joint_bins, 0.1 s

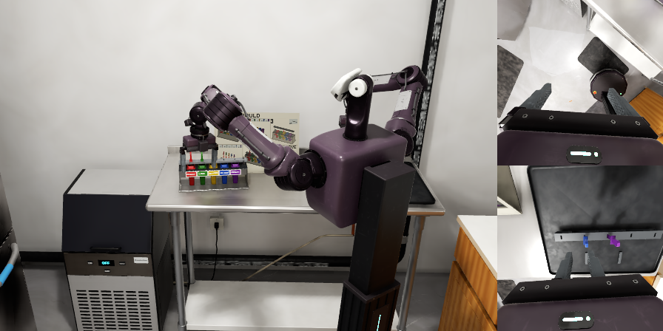R joints -35 136 17 90 -64 38 -31, 447 -425 209, 0 1 -100, -51 -86 -1, 29. L joints -25 140 25 99 -75 39 123, 422 356 288, 2 6 -100, -7 -100 -6, 110. Torso joints 810. Base. Camera -1078 1084 1067, 77 -48 -42, -53 -85 0

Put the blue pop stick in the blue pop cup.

128 128 128 128 128 128 129 68 128 128 128 127 128 128 128 255 128 128 128 128
